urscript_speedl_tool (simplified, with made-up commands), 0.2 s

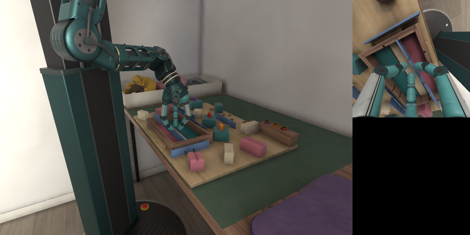R -8 298 663, -1 100 0, -88 -1 48, 19, tips 0 -18 153, 16 9 152, -15 9 153. Base. Camera 374, -1 37 93, 100 2 0

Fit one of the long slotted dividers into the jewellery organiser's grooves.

speedl(in_tool([0.002, -0.004, 0.006, 0.00, 0.00, 0.00]), a=5)
rq_move(222)
set_thumb([0.000, 0.000, 0.000])
set_index([0.000, 0.000, 0.000])
set_middle([0.000, 0.000, 0.000])
set_base([0.000, 0.000, 0.00])
